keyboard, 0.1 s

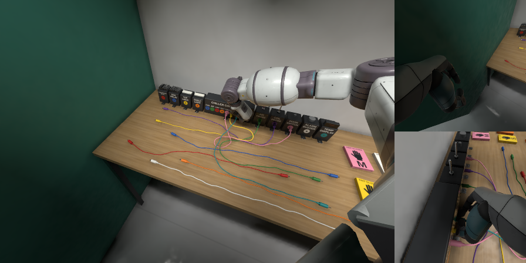R 233 610 688, -13 85 51, 81 39 -44, 1, tips 22 43 133, 27 72 136, 9 56 78. L -566 216 113, 21 98 -5, 61 -17 -78, 6, tips 24 -39 133, 26 -78 135, 9 -54 93. Base. Head -27 47. Camera 655, 0 73 68, 100 0 0

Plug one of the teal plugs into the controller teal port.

R> a5 r14 s10 z7 middle 0 0 3
